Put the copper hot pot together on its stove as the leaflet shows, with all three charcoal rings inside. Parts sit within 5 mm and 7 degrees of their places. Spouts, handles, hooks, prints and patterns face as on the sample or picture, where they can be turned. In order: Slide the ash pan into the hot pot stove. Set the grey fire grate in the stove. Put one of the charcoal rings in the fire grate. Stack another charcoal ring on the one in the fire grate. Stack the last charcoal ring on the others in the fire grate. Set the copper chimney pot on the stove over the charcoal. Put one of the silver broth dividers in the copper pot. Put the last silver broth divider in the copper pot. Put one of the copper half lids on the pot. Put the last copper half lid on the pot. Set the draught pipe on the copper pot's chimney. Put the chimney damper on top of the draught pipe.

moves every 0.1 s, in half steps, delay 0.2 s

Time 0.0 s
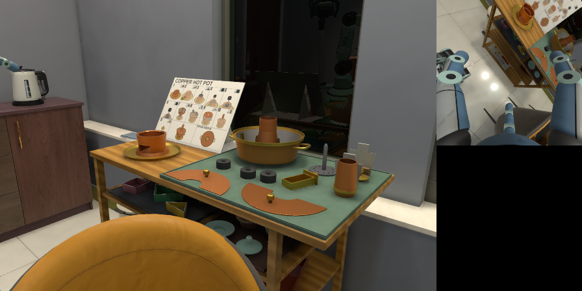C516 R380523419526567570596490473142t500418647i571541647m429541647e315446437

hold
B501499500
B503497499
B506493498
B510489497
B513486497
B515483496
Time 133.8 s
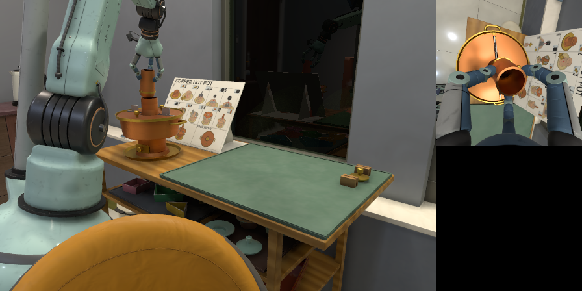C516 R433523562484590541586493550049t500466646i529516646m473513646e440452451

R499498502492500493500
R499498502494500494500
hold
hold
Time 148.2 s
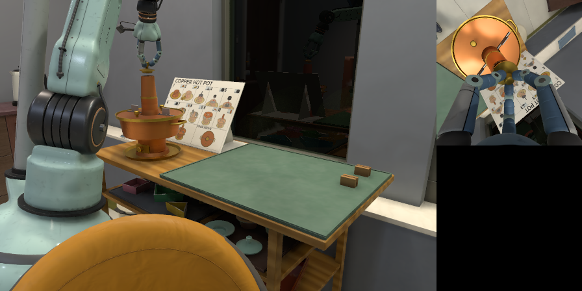C516 R432512562484593534528472592014t500485647i512507646m486508646e439454455

R498502499494500494500
R496502499492500493500
R496504501494500494500
R500504500
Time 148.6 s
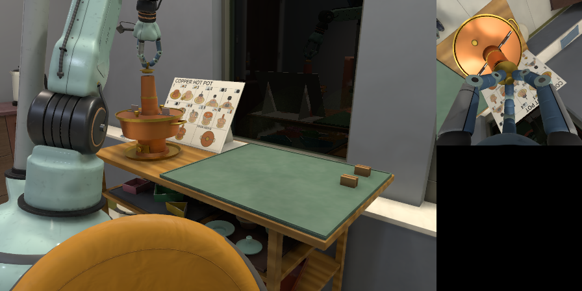C516 R432512562486594530527474593014t500485647i512507646m486508646e438455457

R501508498
R502512501m511492494
R501514502
R502516501
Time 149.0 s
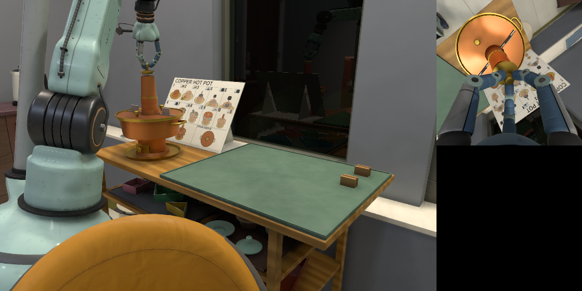C516 R431514562488595528527476593014t500485647i512507646m486508646e438455458

R501514498
hold
hold
hold
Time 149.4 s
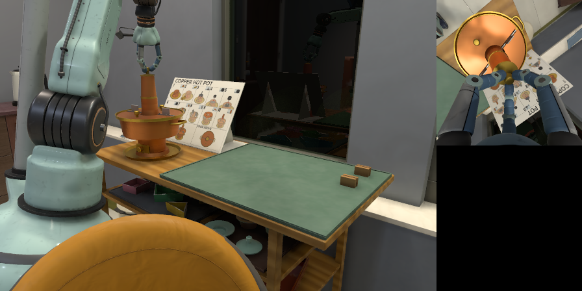C516 R432517562488595528527476593014t500485647i512507646m486508646e438455458

R499502502t500505498i494498498m507496497
Rt500501500i499500500m501499500
Rt500498500i502501500m498501500
R500498500t500496500i503501500m497502500
R500480500t500491500i507504500m493504500
R504460495t500480500i518510500m483510500
R512452474t500479500i519511500m483510500
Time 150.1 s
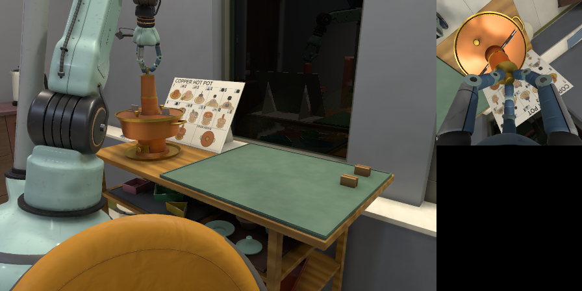C516 R432515562488595528527476593022t500481647i515509646m482510647e438455458

R523450453
R531450439
R533454435
R527464446
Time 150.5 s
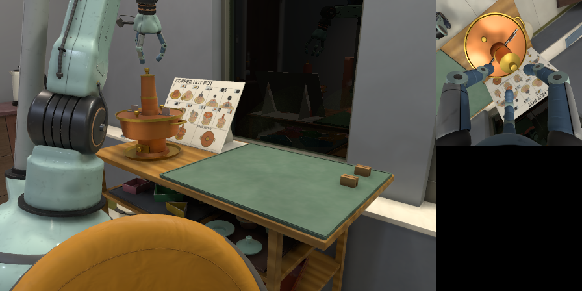C516 R436504553488595529527475593062t500460647i533519647m466520647e439451449

R521476460
R510488480
hold
hold
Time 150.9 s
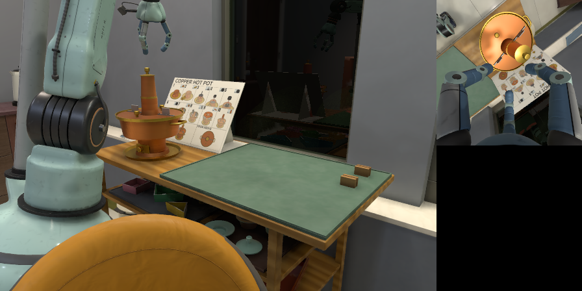C516 R441498544488595529527475593064t500460647i534520646m465520647e440449441

hold
hold
hold
hold
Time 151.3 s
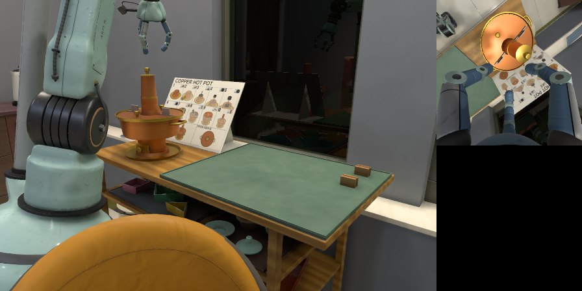C516 R441499544488595528527475593064t500460647i534520646m465520647e440449441

hold
hold
hold
hold
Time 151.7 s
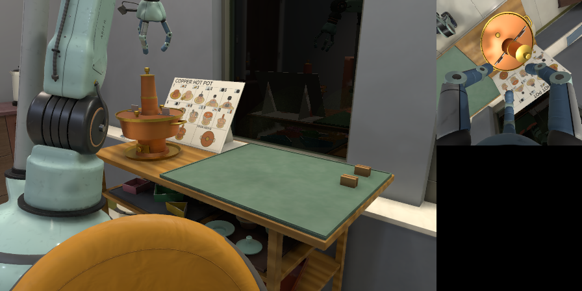C516 R441499544488595528527476593064t500460647i534520646m465520647e440449441

hold
hold
hold
hold
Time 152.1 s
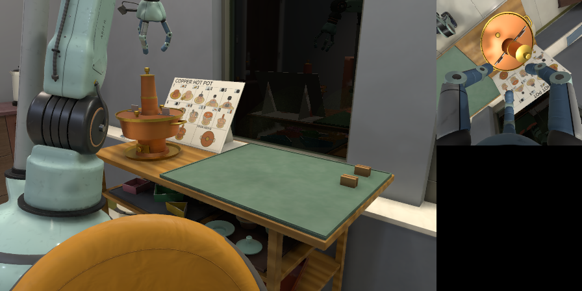C516 R441499544488595528527476593064t500460647i534520646m465520647e440449441

done
